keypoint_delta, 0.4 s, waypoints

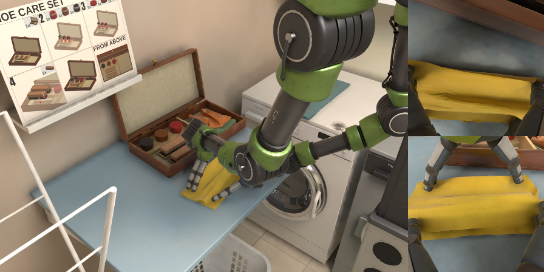R 73 927 1018, -69 56 46, 52 -5 85, 126, tips 0 -103 127, 12 102 129, -12 102 129. L 6 936 1061, -2 100 1, 53 0 85, 126, tips 0 101 128, 12 -101 129, -12 -103 128. Base. Camera 1815, 0 59 81, 100 1 0

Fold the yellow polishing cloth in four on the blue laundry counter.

R501502500500501501500500501t500496496i500500500m500499501 L497502503499501497500498496t500503497i500500500m500501500 B500500500
